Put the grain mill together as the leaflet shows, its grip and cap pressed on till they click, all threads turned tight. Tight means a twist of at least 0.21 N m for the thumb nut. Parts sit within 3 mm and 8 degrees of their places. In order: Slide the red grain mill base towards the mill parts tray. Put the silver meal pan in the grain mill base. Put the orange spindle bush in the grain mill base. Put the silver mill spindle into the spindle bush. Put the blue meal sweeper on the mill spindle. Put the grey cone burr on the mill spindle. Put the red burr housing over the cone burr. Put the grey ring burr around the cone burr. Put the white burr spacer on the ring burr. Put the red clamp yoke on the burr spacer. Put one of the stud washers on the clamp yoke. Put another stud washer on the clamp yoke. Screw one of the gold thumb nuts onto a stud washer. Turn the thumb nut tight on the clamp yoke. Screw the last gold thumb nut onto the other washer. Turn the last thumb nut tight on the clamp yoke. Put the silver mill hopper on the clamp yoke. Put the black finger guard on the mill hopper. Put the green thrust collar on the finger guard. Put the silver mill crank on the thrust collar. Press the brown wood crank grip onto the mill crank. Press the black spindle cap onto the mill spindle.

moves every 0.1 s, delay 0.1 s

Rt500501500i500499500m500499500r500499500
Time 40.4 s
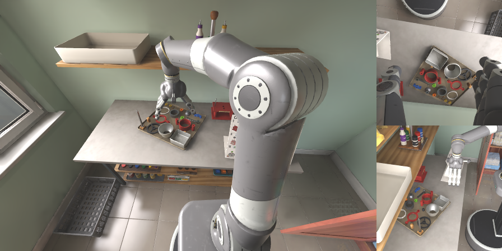C547 R483614380500600500400500496152t500408676i530590678m500590678r470590678e531530295

R506502498500502500500t500509500i500491500m500491500r500491500
R515504496500505501500t500505502i500499501m500499501r500499501
R525506493500508502500t500511504i500495502m500495502r500495502
R532508491500512503500t500502499i500497499m500497499r500497499
R536510491500515503500t500501498i500498499m500498499r500498499
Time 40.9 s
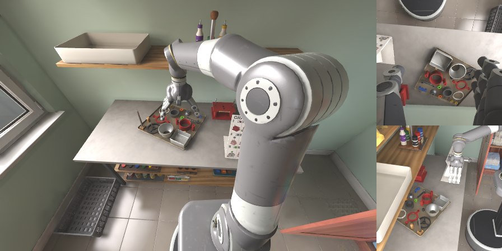C547 R491617377498600500400498506147t500416679i530586680m500586680r470586680e533528291

R539510492500516503500i500499498m500499498r500499498
R541510495500517503500t500500498i500498499m500498499r500498499
R542509497500518502500t500501500i500499500m500499500r500499500
R544509498500518502500t500513503i500493502m500493502r500493502
R546508499501518502500t500502500i500499500m500499500r500499500
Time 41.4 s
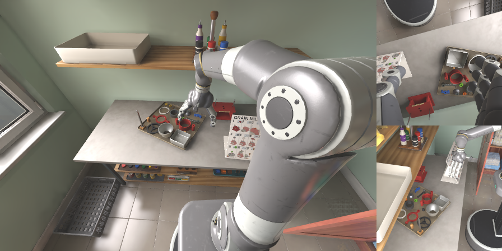C547 R513622374493600502408492538141t500417676i530581678m500581678r470581678e536526280

R549507499501518501500t500505502i500496501m500496501r500496501
R550507498501518501500t500509502i500494501m500494501r500494501
R550508496501518501500t500497499i500502499m500502499r500502499
R550507495501517501500t500501500i500500499m500500499r500500499
R550506492501517501500t500493497i500504498m500504498r500504498
